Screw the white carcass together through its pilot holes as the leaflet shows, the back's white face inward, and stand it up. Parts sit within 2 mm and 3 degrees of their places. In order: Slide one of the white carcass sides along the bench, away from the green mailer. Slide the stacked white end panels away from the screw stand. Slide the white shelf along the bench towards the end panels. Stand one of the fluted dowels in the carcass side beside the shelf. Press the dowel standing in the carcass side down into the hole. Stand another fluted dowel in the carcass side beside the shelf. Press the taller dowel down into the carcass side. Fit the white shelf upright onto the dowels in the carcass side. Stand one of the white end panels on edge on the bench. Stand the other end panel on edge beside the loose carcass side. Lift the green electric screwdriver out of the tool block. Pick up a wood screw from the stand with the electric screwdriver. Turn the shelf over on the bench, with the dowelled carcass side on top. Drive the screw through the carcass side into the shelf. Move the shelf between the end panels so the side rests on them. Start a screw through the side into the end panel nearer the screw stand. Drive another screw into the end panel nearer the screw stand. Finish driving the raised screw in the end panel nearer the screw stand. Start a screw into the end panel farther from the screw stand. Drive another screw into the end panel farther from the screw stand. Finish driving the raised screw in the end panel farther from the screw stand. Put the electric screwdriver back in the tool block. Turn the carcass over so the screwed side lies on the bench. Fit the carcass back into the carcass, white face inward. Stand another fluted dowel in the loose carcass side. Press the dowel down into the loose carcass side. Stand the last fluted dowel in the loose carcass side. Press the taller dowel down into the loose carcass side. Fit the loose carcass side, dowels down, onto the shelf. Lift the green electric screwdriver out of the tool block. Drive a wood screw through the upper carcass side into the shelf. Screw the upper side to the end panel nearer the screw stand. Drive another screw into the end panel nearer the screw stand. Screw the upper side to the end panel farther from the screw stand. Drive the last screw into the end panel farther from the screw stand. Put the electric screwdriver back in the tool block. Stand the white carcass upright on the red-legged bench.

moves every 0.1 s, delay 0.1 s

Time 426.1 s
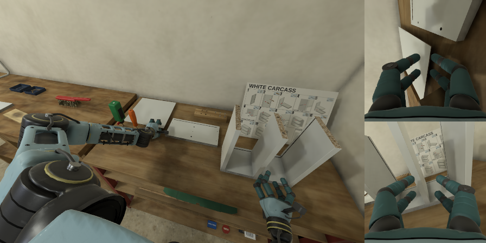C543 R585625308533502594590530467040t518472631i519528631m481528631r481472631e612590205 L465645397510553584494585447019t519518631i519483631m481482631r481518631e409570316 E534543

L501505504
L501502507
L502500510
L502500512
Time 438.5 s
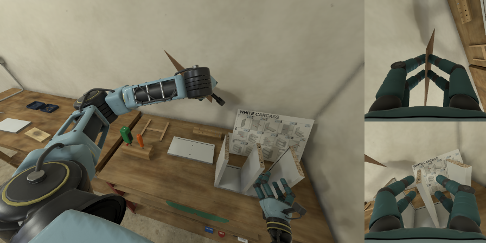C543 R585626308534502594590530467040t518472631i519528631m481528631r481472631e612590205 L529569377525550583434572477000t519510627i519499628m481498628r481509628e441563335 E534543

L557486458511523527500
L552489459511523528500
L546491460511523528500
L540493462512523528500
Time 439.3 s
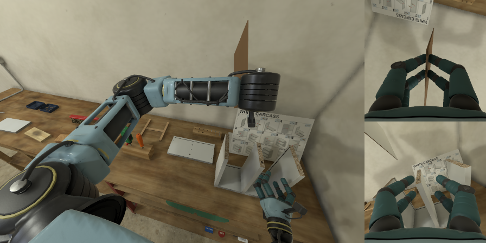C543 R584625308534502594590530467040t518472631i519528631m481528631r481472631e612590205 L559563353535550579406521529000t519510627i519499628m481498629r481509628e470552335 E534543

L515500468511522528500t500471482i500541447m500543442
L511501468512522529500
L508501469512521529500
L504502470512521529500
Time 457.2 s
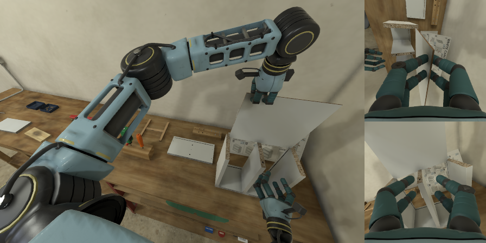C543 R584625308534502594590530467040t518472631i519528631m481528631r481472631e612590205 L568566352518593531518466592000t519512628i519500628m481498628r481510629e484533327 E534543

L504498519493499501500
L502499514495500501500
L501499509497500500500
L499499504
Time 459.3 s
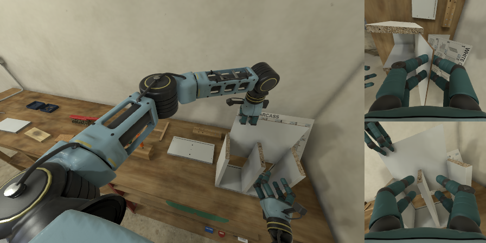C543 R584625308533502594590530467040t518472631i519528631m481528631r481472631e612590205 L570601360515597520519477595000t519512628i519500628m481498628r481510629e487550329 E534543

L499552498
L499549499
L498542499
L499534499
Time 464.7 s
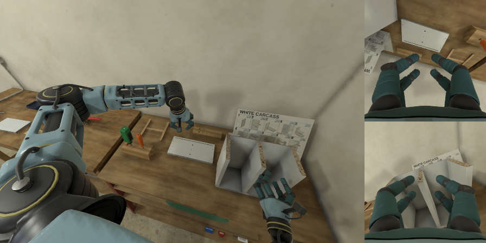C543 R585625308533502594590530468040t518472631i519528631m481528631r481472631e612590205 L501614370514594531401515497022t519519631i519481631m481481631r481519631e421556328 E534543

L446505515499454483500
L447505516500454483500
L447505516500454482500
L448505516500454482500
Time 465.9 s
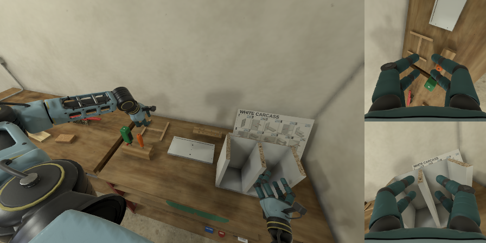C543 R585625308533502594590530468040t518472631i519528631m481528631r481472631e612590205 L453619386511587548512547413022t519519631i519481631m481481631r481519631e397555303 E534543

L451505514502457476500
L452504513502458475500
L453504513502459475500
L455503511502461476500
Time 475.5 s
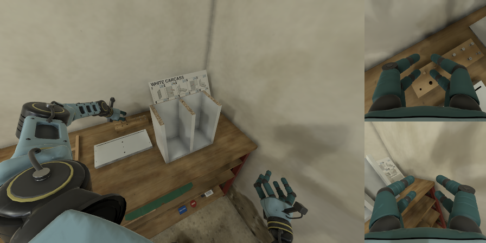C543 R585625308533502594590530467040t518472631i519528631m481528631r481472631e613590205 L404645419505579561600500491019t519518631i519482631m481483631r481517631e411564319 E534543

L501509498
L500505499
hold
hold
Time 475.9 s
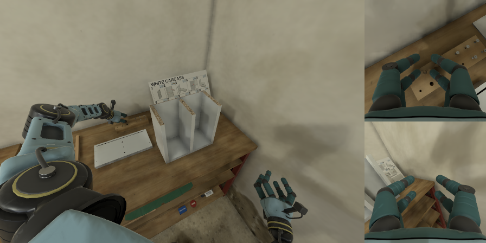C543 R585625308533502594590530467040t518472631i519528631m481528631r481472631e613590205 L404649419505579561600500491019t519518631i519482631m481483631r481517631e413566320 E534543

hold
hold
Lt500496500i500505500m500504500r500496500
hold
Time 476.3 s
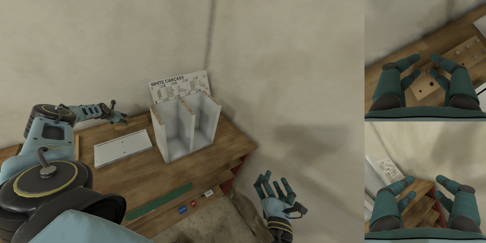C543 R585625308533502594590530467040t518472631i519528631m481528631r481472631e612590205 L404649419505579561600500491019t519518631i519482631m481483631r481517631e413566321 E534543

Lt500496500i500505500
Lt500496500i500505500m500504500r500495500
Lt500496500i500505500m500504500
Lt500496500i500505500m500504500r500495500
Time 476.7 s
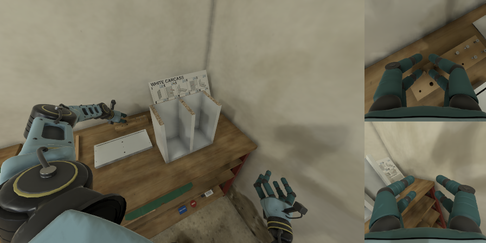C543 R585625308533502594590530467040t518472631i519528631m481528631r481472631e612590205 L404649419505579561600500491009t519513631i519487631m481486631r481515631e413566321 E534543

Lt500496500i500505500m500504500r500495500
Lt500496500i500505500m500504500r500495500
Lt500496500i500504500m500504500r500494500
Lt500499500i500501500m500501500r500497499
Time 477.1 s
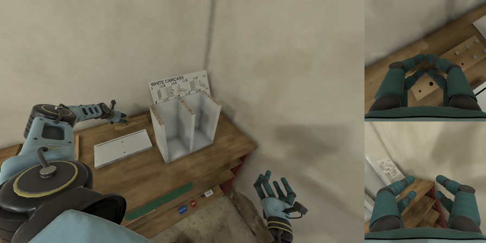C543 R585625308533502594590530467040t518472631i519528631m481528631r481472631e612590206 L404648419506579561600500491000t519508631i519493631m481490631r481512632e413566321 E534543

Lt500497498i500506497m500506497r500493497
Lt500498498i500505497m500505497r500494497
Lt500495498i500509496m500509496r500490496
Lt500498499i500504498m500504498r500494498
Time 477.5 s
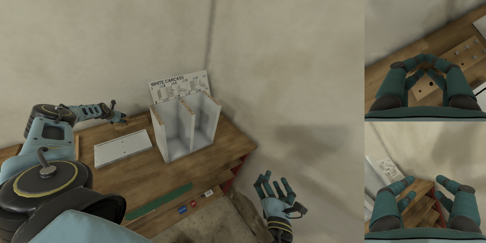C543 R585625308533502594590530467040t518472631i519528631m481528631r481472631e612590205 L404648419506579561600500491000t519507630i519494631m481491631r481512631e413566321 E534543

hold
hold
L500496499
L500491499
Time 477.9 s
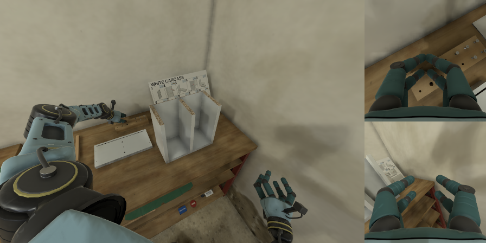C543 R585625308533502594590530467040t518472631i519528631m481528631r481472631e612590205 L404649419506579561600500491000t519507630i519495631m481491631r481511631e413566321 E534543

L500485499
L500480497t500499499i500503498r500495498
L501475495
L503472490500501499500
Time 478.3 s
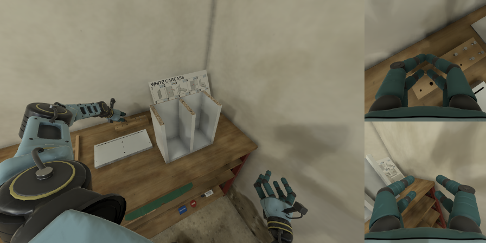C543 R585625308533502594590530467040t518472631i519528631m481528631r481472631e613590205 L404645419505579561600500491000t519508630i519495631m481491631r481511631e411564319 E534543

L507472479500502499500
L512473466500503499500i500503499
L519478449500505500500e462487449
L524483436500506500500t500498500e462489440
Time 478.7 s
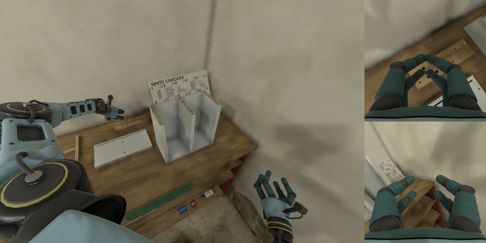C543 R585625308533502594590530467040t518472631i519528631m481528631r481472631e613590205 L405638414506579561599500490000t519508630i519495630m481491631r481511631e404559312 E534543

L527491426501508500500e466492438
L529499422500508499500e473492440
L528508424500508499500e479493446
L527515428500508499500e485496453
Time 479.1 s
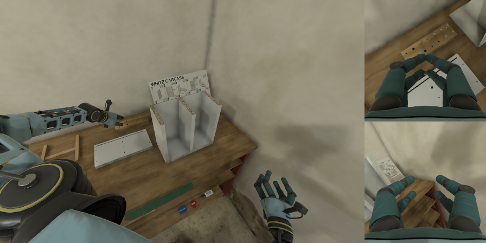C543 R585624308533502594590530467040t518472631i519528631m481528631r481472631e613590205 L412634394510579561599501483000t519508631i519494630m481491631r481511631e392555294 E534543

L524519436500508499500e490499462
L521521444499507499500e493502468
L517521454499506499500
L514519462
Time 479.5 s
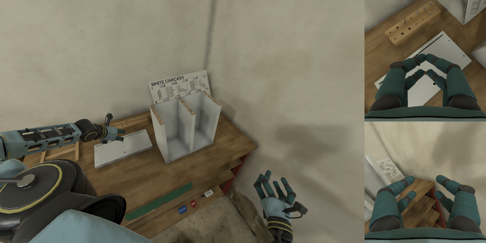C543 R585625308533502594590530467040t518472631i519528631m481528631r481472631e613590206 L420639374515578561597501476000t519508631i519494630m481491631r481511631e388555280 E534543

L511515472500504500500
L508511479
L505507487
hold
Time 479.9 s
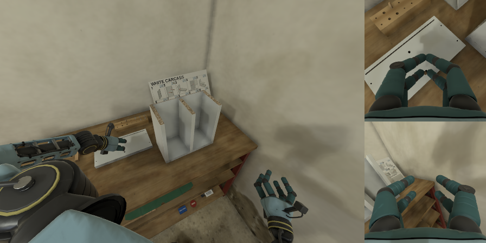C543 R585624308533502594590530467040t518472631i519528631m481528631r481472631e613589206 L423644364517578560596500472000t519508631i519494630m481491631r481511631e388557274 E534543

hold
hold
hold
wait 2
L499499499
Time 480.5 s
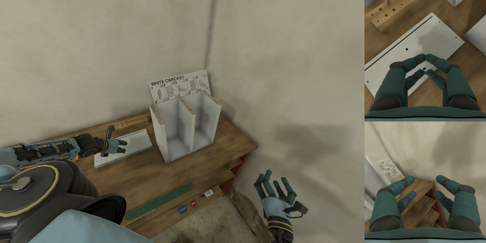C543 R585624308533502594590530467040t518472631i519528631m481528631r481472631e613589205 L424645363518579559596500471000t519508631i519494630m481491631r481511631e388557274 E534543

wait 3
L499501501499500497500
L499503504499500495500
L499505506499500493500
L499507506499500493500
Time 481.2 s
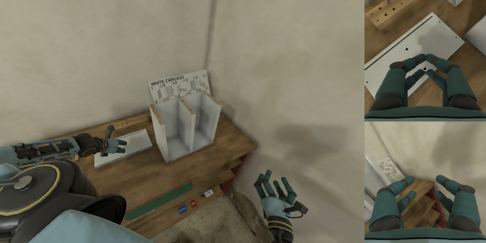C543 R585624308533502594590530467040t518472631i519528631m481528631r481472631e613589206 L424645364520579559596498471000t519508631i519494630m481491631r481511631e388556275 E534543

L499508504499500494500
L499508503
L500508501
L500507500
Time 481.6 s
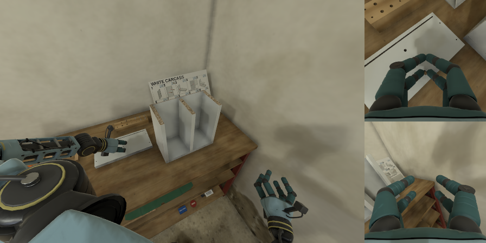C543 R585624308533502594590530467040t518472631i519528631m481528631r481472631e613589205 L423648365525578558595491471000t519508631i519494630m481491631r481511631e388554280 E534543

hold
hold
hold
L500500498
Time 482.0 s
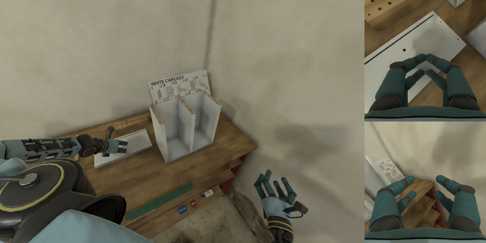C543 R585624308533502594590530467040t518472631i519528631m481528631r481472631e613589205 L423650366525578558595491471000t519508631i519494630m481491630r481511631e389555282 E534543

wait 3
L500500499501500499500t500501500i500500499m500501500r500498499
Lt500506500i500494500m500496500r500502499
Lt500509501i500489501m500493501r500505500
L500499499i500490501m500492500r500506500
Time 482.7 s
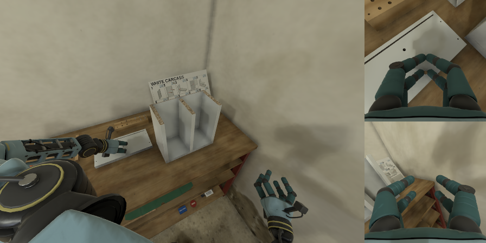C543 R585624308533502594590530467040t518472631i519528631m481528631r481472631e613589205 L424650366526577558595490471000t519509631i519493630m481490631r481512631e389555281 E534543

L500498499m500495500
L500494499500500501500t500502500r500502500
L499490499500500502500
L496488500501500504500
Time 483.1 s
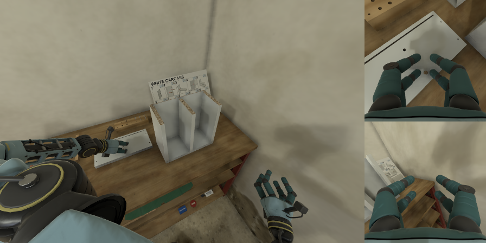C543 R585624308533502594590530467040t518472631i519528631m481528631r481472631e613589205 L424650366526577558595490471016t519517631i519484631m481483631r481517631e389555281 E534543

L494488501501500505500
L492490501501500506500
L491493502501500507500
L493499501
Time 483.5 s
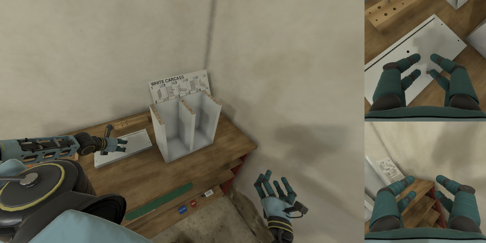C543 R585624308533502594590530467040t518472631i519528631m481528631r481472631e613589205 L422646366522578559596495471017t519517631i519483631m481483631r481517631e388554279 E534543

L497504500
L499508499
L500510499
L499511499
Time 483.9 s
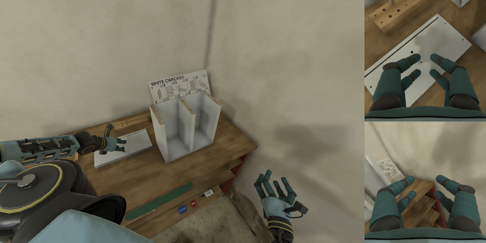C543 R585624308533502594590530467040t518472631i519528631m481528631r481472631e613589206 L420647367519578559596499471017t519517631i519483631m481483631r481518631e388555279 E534543

L499513499500500501500
L498515499
L497516499
Lr500502502
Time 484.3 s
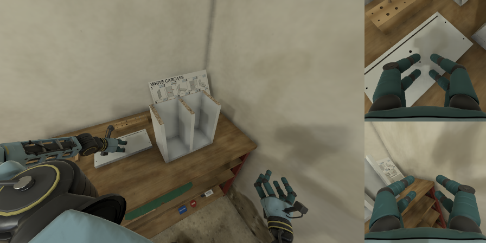C543 R585624309533502594590530468040t518472631i519528631m481528631r481472631e612590206 L421649368519578560596499471017t519517631i519483631m481483631r481515629e388558280 E534543

L496512499r500503503
Lr500504504
Lr500506505
Lr500507505
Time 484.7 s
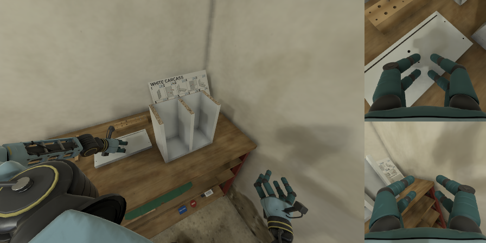C543 R585624309533502594590530468040t518472631i519528631m481528631r481472631e612590207 L421650368519578560596499471017t519517631i519483631m481483631r481512628e387558281 E534543

Lr500509506
Lr500510506
Lr500511506
L493511500i500499500m500499500r500513506
L493507500r500514506
L493501500r500515506
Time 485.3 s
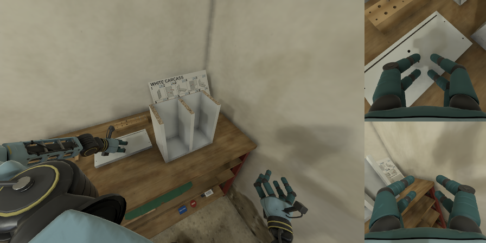C543 R585624309533502594590530468040t518472631i519528631m481528631r481472631e612590207 L421649368519578559596499471018t519517631i519483631m481483631r481513630e387558282 E534543

L493493503r500515505
L492484507501500502500r500514504
L489475519502499502500
L487469531503499503500r500502500
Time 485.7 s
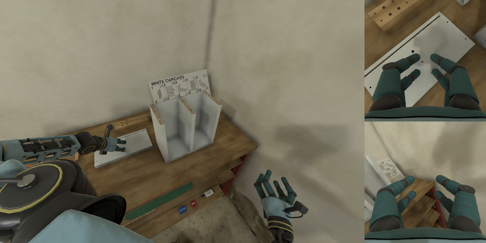C543 R585624308533502594590530467040t518472631i519528631m481528631r481472631e613589205 L420647368518579559596500471018t519517631i519482631m481482631r481525635e389555280 E534543

L484471545503498503500r500493497
L483476556503497503500r500491496
L485484566502495502500
L488491571502493501500r500496498
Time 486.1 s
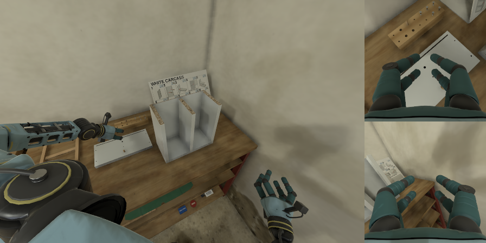C543 R585624308533502594590530467040t518472631i519528631m481528631r481472631e613589206 L414639382515578561596503473018t519517631i519482631m481482631r481521632e390551287 E534543

L492497572501491500500
L494501569500490499500
L496504562499491498500
L497505555499491498500
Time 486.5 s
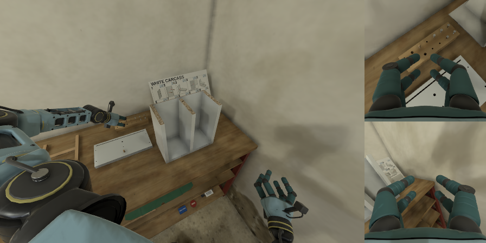C543 R585624308533502594590530467040t518472631i519528631m481528631r481472631e613589205 L412638404510578562598503481018t519517631i519482631m481482631r481518631e397555302 E534543

L497505545499492498500e534514541
L497504536499493499500e532513533
L497502527e527511527
L498502519500496500500e522509520
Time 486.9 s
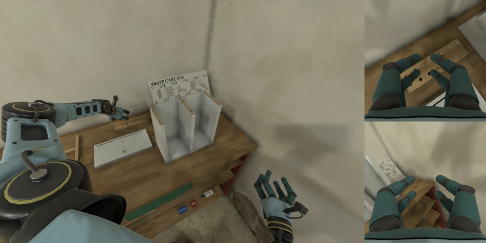C543 R585624308533502594590530467040t518472631i519528631m481528631r481472631e613590205 L411640418507579561599500489018t519517631i519482631m481482631r481518631e406560315 E534543

L499501511
hold
hold
hold
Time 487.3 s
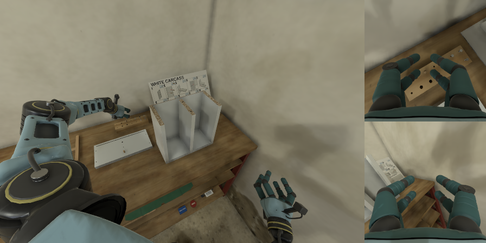C543 R585625308533502594590530467040t518472631i519528631m481528631r481472631e613590205 L410641422505579561600500492018t519517631i519482631m481482631r481518631e412563320 E534543

hold
L500503499
L500507499
L500511499
L501513499
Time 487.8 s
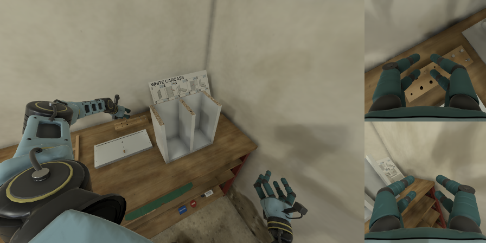C543 R585625308533502594590530467040t518472631i519528631m481528631r481472631e613590205 L410643422505579561600500492018t519517631i519482631m481482631r481518631e413563321 E534543

L501513499
L501513499
L500510499
L501509498
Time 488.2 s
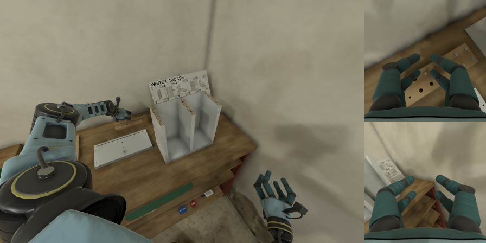C543 R585625308533502594590530467040t518472631i519528631m481528631r481472631e613590205 L411647423505579561600500492018t519517631i519482631m481482631r481518631e415566322 E534543

L500505498
hold
hold
hold
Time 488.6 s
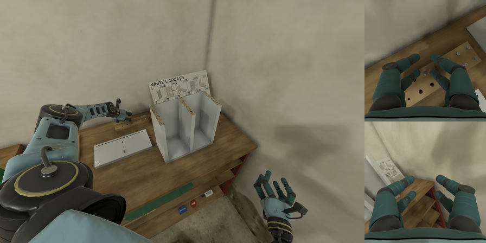C543 R585625308533502594590530467040t518472631i519528631m481528631r481472631e612590205 L410649423505579561600500492018t519517631i519482631m481482631r481518631e416568323 E534543

Lt500495500i500506500m500504500r500495500
hold
Lt500494500
Lt500494500i500506500m500505500r500495500
Lt500494500i500506500r500495500
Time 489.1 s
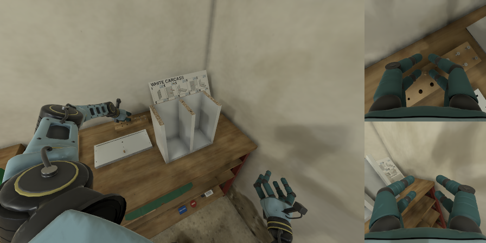C543 R585625308533502594590530467040t518472631i519528631m481528631r481472631e612590205 L410649423505579561600500492009t519512631i519487631m481485631r481515631e416568323 E534543

Lt500494500m500505500r500495500
Lt500495500i500506500m500505500r500495500
Lm500505500r500494500
Lm500502500
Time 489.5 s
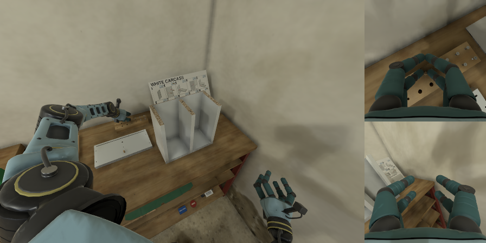C543 R585625308533502594590530467040t518472631i519528631m481528631r481472631e612590206 L411649423505579561600500492000t519506632i519492632m481489631r481512632e416568323 E534543

Lt500496498i500506497m500504498r500495498
Lt500495498i500507497m500505498r500494497
hold
Li500506497m500504498
